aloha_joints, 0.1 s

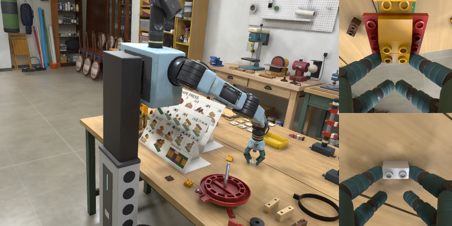R joints 63 25 -96 47 83 -53 -98, 578 -217 804, 11 7 -99, -55 83 0, 28, tips 19 -22 131, 19 23 132, -19 18 131, -19 -19 131. L joints 53 76 -83 57 73 -49 -19, 408 712 896, 10 40 -91, -98 21 -2, 32, tips 18 23 130, 19 -24 131, -19 -9 126, -19 8 126. Torso joints 807. Base. Camera -605 -1032 1501, 56 76 -33, 82 -57 7
[0.917, 1.329, -1.442, 0.993, 1.276, -0.852, -0.331, 0.28, 0.018, 0.023, 0.130, 0.019, -0.024, 0.131, -0.019, -0.009, 0.126, -0.019, 0.008, 0.126, 1.095, 0.432, -1.667, 0.828, 1.454, -0.925, -1.713, 0.25, 0.019, -0.022, 0.131, 0.019, 0.023, 0.132, -0.019, 0.018, 0.131, -0.019, -0.019, 0.131, 0.807, 0.000, 0.000, 0.000]

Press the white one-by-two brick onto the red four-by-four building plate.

[0.935, 1.368, -1.433, 1.058, 1.252, -0.886, -0.307, 0.45, 0.018, 0.033, 0.131, 0.019, -0.033, 0.131, -0.019, -0.027, 0.130, -0.019, 0.027, 0.130, 1.098, 0.440, -1.668, 0.841, 1.452, -0.927, -1.707, 0.09, 0.019, 0.003, 0.119, 0.019, -0.016, 0.110, -0.019, -0.015, 0.111, -0.019, 0.014, 0.111, 0.808, 0.000, 0.000, 0.000]
